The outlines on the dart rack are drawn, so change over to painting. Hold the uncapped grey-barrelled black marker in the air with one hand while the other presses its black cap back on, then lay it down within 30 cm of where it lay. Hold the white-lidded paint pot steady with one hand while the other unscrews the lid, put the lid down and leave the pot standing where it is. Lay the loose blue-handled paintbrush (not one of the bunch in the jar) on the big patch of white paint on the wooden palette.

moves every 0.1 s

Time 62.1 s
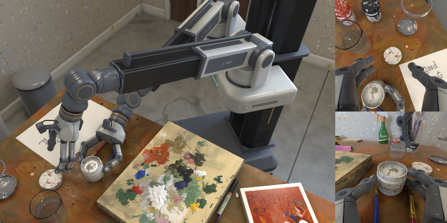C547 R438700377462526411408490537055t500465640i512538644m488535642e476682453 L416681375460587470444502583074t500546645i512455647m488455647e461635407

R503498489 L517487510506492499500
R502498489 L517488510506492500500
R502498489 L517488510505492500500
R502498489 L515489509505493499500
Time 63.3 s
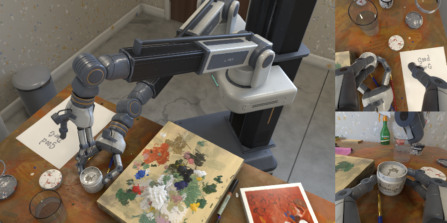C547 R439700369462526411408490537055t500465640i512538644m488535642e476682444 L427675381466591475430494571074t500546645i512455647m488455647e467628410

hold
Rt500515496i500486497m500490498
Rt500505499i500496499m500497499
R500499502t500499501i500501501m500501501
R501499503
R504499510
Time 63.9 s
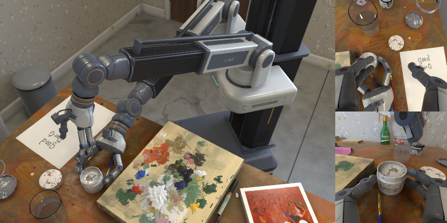C547 R439701369462526411408490537059t500462641i512540645m488537643e477682445 L427675381466591475430494571074t500546645i512455647m488455647e467628410

R508498518i500499501
R510497522 L501498502
R510497521t500498501i500501500m500503502
R506498513t500495502i500502500m500504502
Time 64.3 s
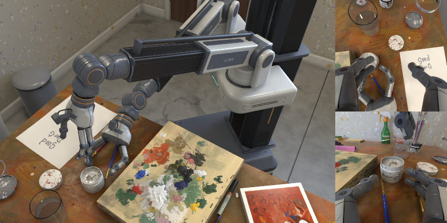C547 R444700377462526411408490537059t500462642i512539645m488538644e480682452 L427675381466591475430494571074t500546645i512455647m488455647e467628410

Rt500495502i500503499m500505501
Rt500496501
hold
Rt500501497i500497495m500497495 Lt500496497i500504496m500504496
Rt500507492i500489486m500489486 L502498501501498500500t500491491i500512485m500512485
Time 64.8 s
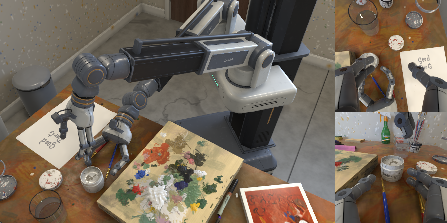C547 R444700377462526411408490537066t500458643i512541644m488541644e481682453 L427675381466591475430494571072t500546645i512456646m488456646e467628410

Rt500511487i500489487m500489487 L503498502501497499500t500488487i500512485m500512485
R501498500t500510489i500490491m500490491 L504497502502496499500t500488487i500510489m500511489
Ri500491497m500491497 L504497502503495498500t500492492i500510496m500510496
R500498500t500503498i500494499m500494499 L505498502503494498500t500495496i500510499m500510499
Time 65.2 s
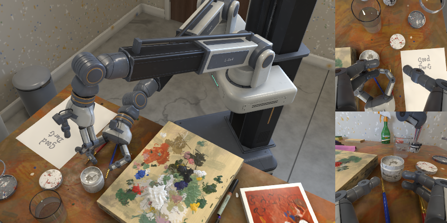C547 R444700377462526411408490537040t500470630i512527631m488527631e481682453 L429674381470592476426493567043t500531631i512471631m488471631e466627410

R500498500t500503500i500495500m500495500 L506498503503494497500i500512499m500512499
R500498500t500505500i500496500m500496500 L507498503504494497500t500496500i500506499m500506499
R500498499t500505500i500499500m500499500 L506497502504493497500t500494500i500505499m500505499
R499498496t500509497i500496498m500496498 L506498502504493497500t500493500i500503500
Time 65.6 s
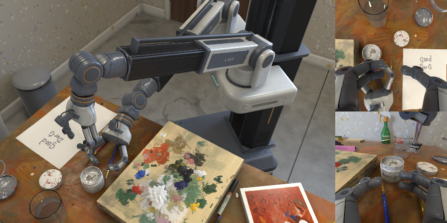C547 R443700377462526411408490537030t500475629i512522631m488522631e480682452 L431674382476595479420493559028t500526630i512481630m488481630e465625409

R497498493t500501500i500499500m500499500 L505498503504494498500m500502500
R497498491t500504498i500494498m500494498 L505498502503495498500t500496500
R497498491t500499502i500500501m500501501 L504498502502496498500t500496500
R497498491t500503499i500497499m500497499 L503498502502496498500t500499499i500502499m500501499
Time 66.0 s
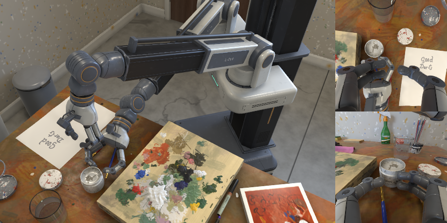C547 R442700373462526411408490537023t500479628i512519629m488519630e479682449 L433674382480596481415493552021t500521630i512483631m488483630e464624408

R497498491t500499501i500503501m500502501 L503498502502497499500t500496497i500504498m500505498
R497498491m500502501 L503498501502498499500t500499499i500501499m500501499
R497498492i500503502 L503498501501498499500t500496499i500503499m500503499
R498498496i500502501 Lt500500502i500498502m500498502
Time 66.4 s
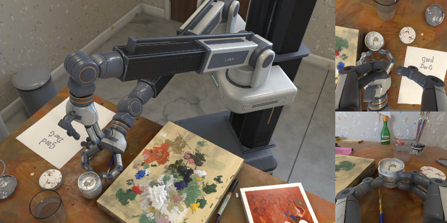C547 R440700369462526411408490537025t500478629i512521630m488520631e477682444 L434674382483597483413493549016t500518628i512485629m488485629e464624407

Ri500501501 Li500498501
Lm500498501
R501498501i500499500
R502497503 Li500499500
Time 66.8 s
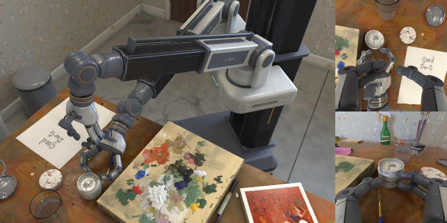C547 R440700368462526411408490537026t500478629i512521631m488521631e477682444 L434674382483597483413493549017t500518630i512484630m488484630e463624407

R506494516 L501496501
R509490532500501500500 L502496502500499500500
R507486545501503499500 L507500505502496499500
R502484552502505497500 L514505508505493497500
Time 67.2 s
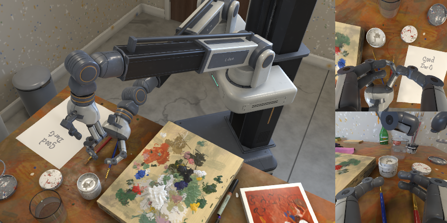C547 R443696383460527413409491539026t500478629i512521631m488521631e481679455 L436675383485598485411493545018t500518630i512483631m488483630e464623407

R493482557503508495500 L521510511507489495500
R486481560504510493500 L525514513508486494500
R484480561505511492500 L526518514509485494500
R484479561507511491500 L525520513508486494500
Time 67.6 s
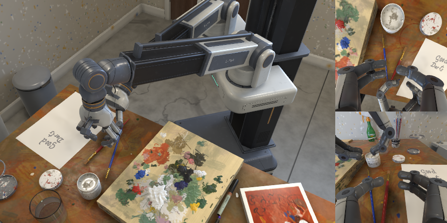C547 R438689408451537421414498552026t500478629i512521631m488521631e483668475 L447682388495600495403497525018t500518630i512483631m488483630e468628407

R485478561510511490500 L520521510506489495500
R487477561513510488500 L513522507504493497500
R490476562515510487500 L507521504503497498500
R491476561517509486500 L503520502501499499500
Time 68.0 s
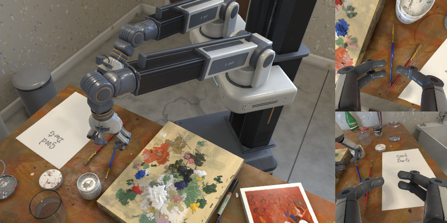C547 R433681431449556435422501562026t500478629i512521631m488521631e482651490 L451691391500600500401500517018t500518630i512483631m488483630e470637406

R492476559518508485500 L501519501
R493478554518507486500 L501518501
R495482542514505489500 L501517501
R497487529510503492500 L501514501
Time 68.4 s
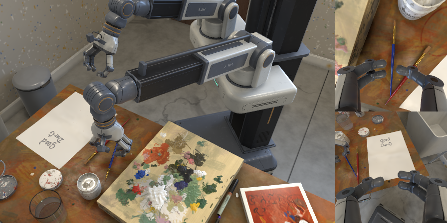C547 R431673454457578455429501570026t500478629i512521631m488521631e476634498 L452699391500600500401500517018t500518630i512483631m488483630e471644406

R499493515506502496500 L500508501
hold
hold
hold
hold
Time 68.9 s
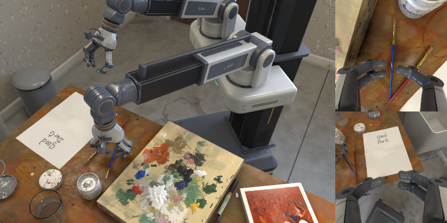C547 R431672458459582460430500571026t500478629i512521631m488521631e474631499 L451702391500600500401500517018t500518630i512483631m488483630e471646406

hold
hold
R500499500
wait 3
L500499501
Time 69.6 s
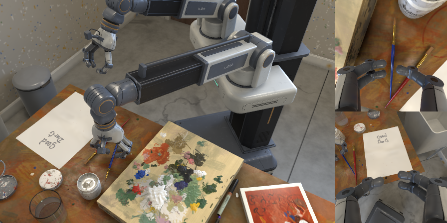C547 R431672458459582460430500571026t500478629i512521631m488521631e474631498 L451702391500600500401500517018t500518630i512483631m488483630e471646406

L499501501500501500500
L498502501
L498503501
L500503501
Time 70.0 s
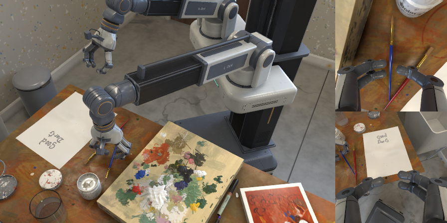C547 R431672458459582460430500571026t500478629i512521631m488521631e474631498 L450703391500600500402500517018t500518630i512483631m488483630e470647406

L501504501
L501504501
L500504501
L500503501
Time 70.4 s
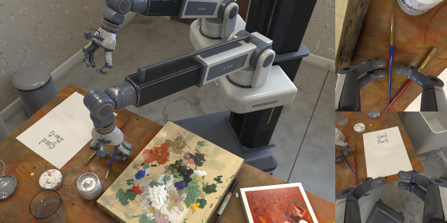C547 R431672458459582460430500571026t500478629i512521631m488521631e474631498 L450706391500600500402500517018t500518630i512483631m488483630e470649406

L501503501
L501504501
L501504501
L501498501
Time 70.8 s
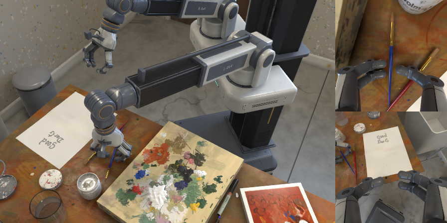C547 R431672458459582460430500571026t500478629i512521631m488521631e474631498 L450707391500600499402500517018t500518629i512483630m488483630e470650407

hold
hold
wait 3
Lt500495500i500505500m500505500
hold
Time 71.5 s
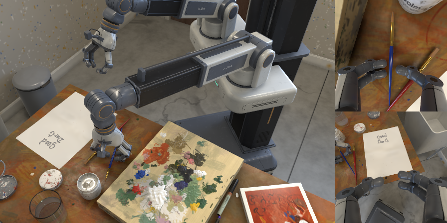C547 R431672458459582460430500571026t500478629i512521631m488521631e474631498 L450706391500600500402500517014t500516629i512485630m488485630e470650407

L501499500501500501500t500495500i500505500
Lt500496500i500505500m500505500
L501498501500500500500i500505500m500505500
L500499501t500497500i500505500
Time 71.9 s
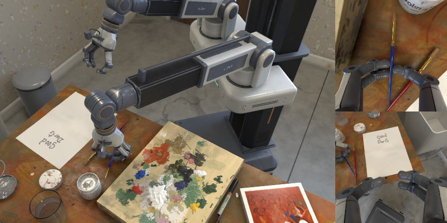C547 R431672458459582460430500571026t500478629i512521631m488521631e474631498 L451706391500600500402500517004t500511629i512491630m488491630e470650406

Lt500497500i500505500m500505500
Lt500501500i500501500m500501500
L501500501t500499498i500501499m500501499
Lt500498498m500501499
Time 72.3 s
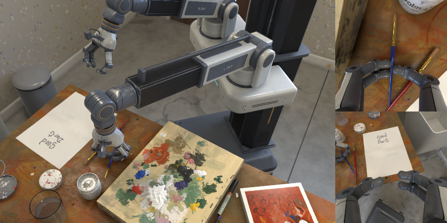C547 R431672458459582460430500571026t500478629i512521631m488521631e474631498 L451707391500600500402500517002t500511629i512492630m488492630e470650406

Lt500496498i500502499m500502499
Lt500497499
hold
L500498500
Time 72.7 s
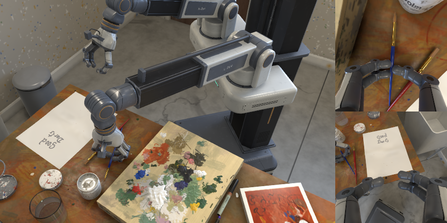C547 R431672458459582460430500571026t500478629i512521631m488521631e474631498 L451707391500600500402500517001t500511629i512492630m488492630e470650406

L500493500
L501486501
L501476501
L502469500
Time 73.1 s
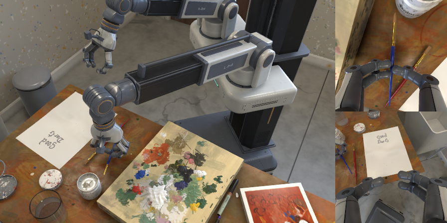C547 R431672458459582460430500571026t500478629i512521631m488521631e474631498 L451700391500600500402500518001t500510629i512492630m488492630e470646406

L504463496
L511464488500502500500
L524476472500505500500
L535489459500507500500
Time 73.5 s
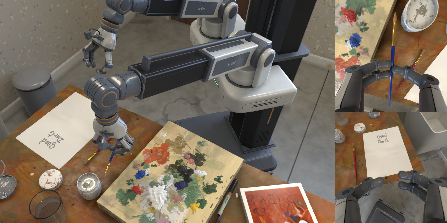C547 R431672458459582460430500571026t500478629i512521631m488521631e474631498 L457688382500600500402500522001t500510629i512492630m488492630e474635400

L540496454500507500500
L540497454500508500500
L540498454500508500500
L540498454499507500500
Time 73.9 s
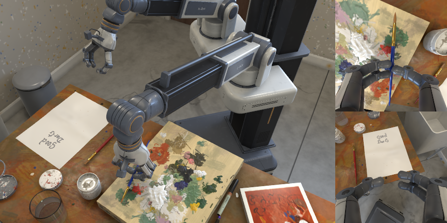C547 R431672458459582460430500571026t500478629i512521631m488521631e474631498 L474687361500600501406499533001t500511629i512493630m488492630e487634382

L538499456499507500500
L532503463500506499500
L519512479500504499500
L508516493
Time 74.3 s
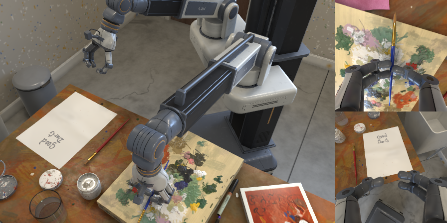C547 R431672458459582460430500571026t500478629i512521631m488521631e474631498 L484691348500600501408500540001t500511629i512493630m488492630e497636368

L502510500
hold
hold
Lt500497499i500503499m500503499
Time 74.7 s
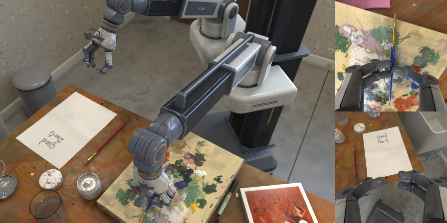C547 R431672458459582460430500571026t500478629i512521631m488521631e474631498 L485693348500600501408500540001t500511629i512493630m488493630e498638368

hold
hold
hold
L499498501
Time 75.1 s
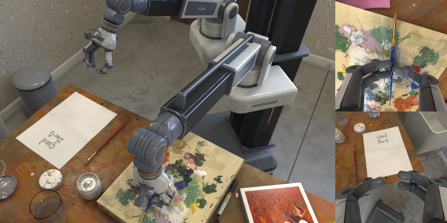C547 R431672458459582460430500571026t500478629i512521631m488521631e474631498 L485693348500600500408500540001t500511630i512493631m488493630e498638368

hold
hold
hold
L502499501
L503500501
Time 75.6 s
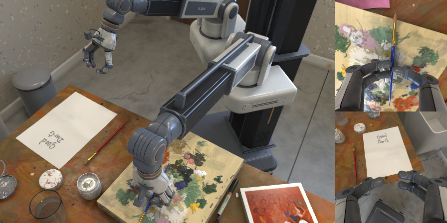C547 R431672458459582460430500571026t500478629i512521631m488521631e474631498 L485693348500600500408500540001t500511630i512493631m488493630e497638368

L505501500
L505501499
L504501499
L502501500
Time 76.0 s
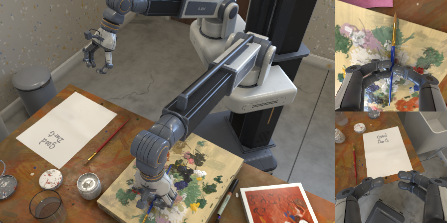C547 R431672458459582460430500571026t500478629i512521631m488521631e474631498 L486694347500600500408500540001t500511630i512493631m488493630e499639368

L501502501
L501503501
L501503501
L501498501
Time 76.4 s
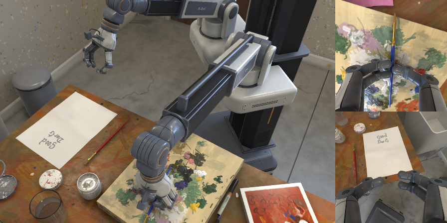C547 R431672458459582460430500571026t500478629i512521631m488521631e474631498 L486696347500600500408500540000t500511629i512493630m488493630e499641368

hold
Lt500496498
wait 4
L501499501499500501500t500498499i500501499m500502499
L501496501t500501500i500499500m500499500
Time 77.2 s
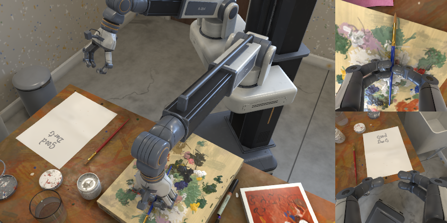C547 R431672458459582460430500571026t500478629i512521631m488521631e474631498 L486696347500600500408500540000t500510630i512493631m488493630e499640368

L501482501t500502500i500498500m500498500
L502467502t500503500i500497500m500497500
L513459505496499502500t500508500i500491500m500491500
L527459508491499503500t500511500i500487500m500487500
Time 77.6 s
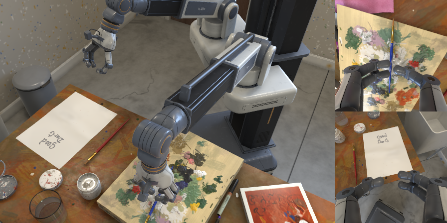C547 R431672458459582460430500571026t500478629i512521631m488521631e474631498 L488685347498600497408500540007t500514630i512489630m488489630e502631370

L544466512486498505500
L554474514482498507500
L558479515481498507500
L553481514483498506500
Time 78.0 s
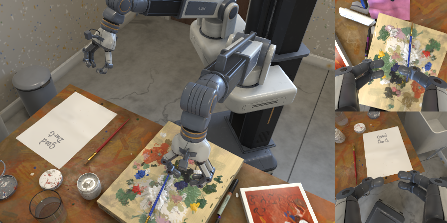C547 R431672458459582460430500571026t500478629i512521631m488521631e474631498 L509673352489596474407500537027t500523630i512479631m488479630e526624388

L540486511487499505500
L526490507491499503500
L513494503
hold
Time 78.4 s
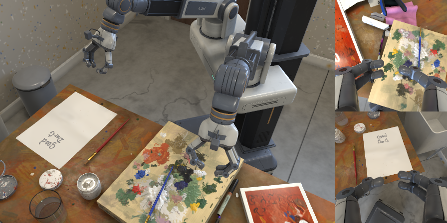C547 R431672458459582460430500571026t500478629i512521631m488521631e474631498 L521668354484591461407500536028t500523630i512478631m488478631e539625399

L501499501500500500500
L500499501
hold
L500499501
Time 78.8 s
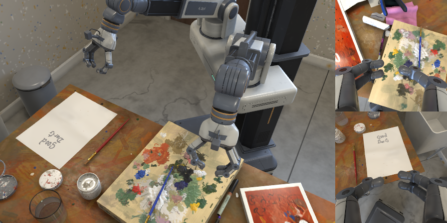C547 R431672458459582460430500571026t500478629i512521631m488521631e474631498 L522668354484591460407500536028t500523630i512478631m488478631e539625399

hold
hold
hold
hold
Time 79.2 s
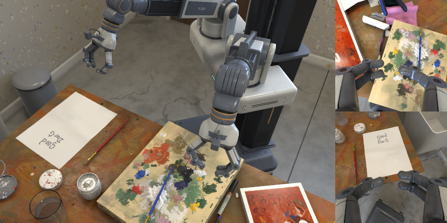C547 R431672458459582460430500571026t500478629i512521631m488521631e474631498 L522669354485591461407500536028t500523630i512478631m488478631e539625399

hold
hold
hold
hold
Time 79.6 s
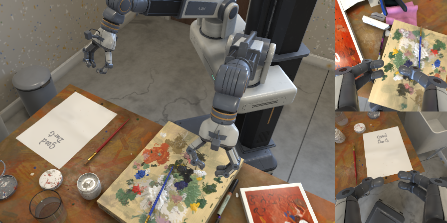C547 R431672458459582460430500571026t500478629i512521631m488521631e474631498 L522669354485591461407500536028t500523630i512478631m488478631e539625399

done
